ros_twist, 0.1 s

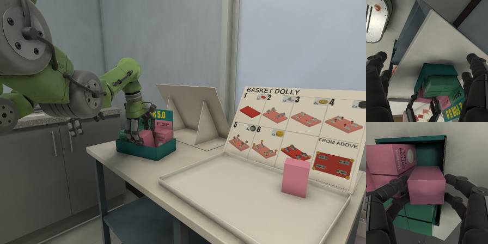R 471 98 84, 24 8 -97, -92 -30 -25, 56, tips 18 -36 146, 18 36 146, -18 36 146, -18 -37 146. L 337 301 115, 33 -17 -93, 82 55 19, 126, tips 19 74 147, 18 -74 146, -18 -74 146, -18 74 147. Base. Camera 51 -587 320, 66 72 -23, 73 -68 -1

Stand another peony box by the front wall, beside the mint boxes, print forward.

right_twist: {linear: {x: -0.002, y: -0.001, z: 0.009}, angular: {x: 0.00, y: 0.00, z: 0.00}}
right_gripper: {position: 0.067}
right_thumb: {thumb_x: 0.000, thumb_y: -0.036, thumb_z: 0.000}
right_index: {index_x: 0.000, index_y: 0.044, index_z: 0.000}
right_middle: {middle_x: 0.000, middle_y: 0.044, middle_z: 0.000}
right_ring: {ring_x: 0.000, ring_y: -0.045, ring_z: 0.000}
left_twist: {linear: {x: 0.000, y: 0.000, z: 0.000}, angular: {x: 0.00, y: 0.00, z: 0.00}}
left_gripper: {position: 0.126}
left_thumb: {thumb_x: 0.000, thumb_y: 0.000, thumb_z: 0.000}
left_index: {index_x: 0.000, index_y: 0.000, index_z: 0.000}
left_middle: {middle_x: 0.000, middle_y: 0.000, middle_z: 0.000}
left_ring: {ring_x: 0.000, ring_y: 0.000, ring_z: 0.000}
cmd_vel: {linear: {x: 0.000, y: 0.000}, angular: {z: 0.00}}
